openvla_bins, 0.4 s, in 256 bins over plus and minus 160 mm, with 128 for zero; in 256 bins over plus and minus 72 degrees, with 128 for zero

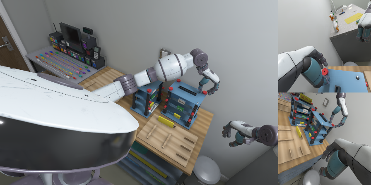R 485 251 791, -5 73 68, -3 -68 73, 31, tips 22 32 153, 33 84 154, 9 83 154. L 434 -9 963, -6 75 66, -100 -10 1, 37, tips 22 -28 153, 34 -86 155, 9 -86 154. Base. Camera 890, 5 -74 -67

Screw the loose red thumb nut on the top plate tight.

128 128 128 128 128 128 66 128 128 128 128 128 128 128 128 128 128 127 128 132 77 82 75 128 127 128 128 128 128 128 128 128 128 128 128
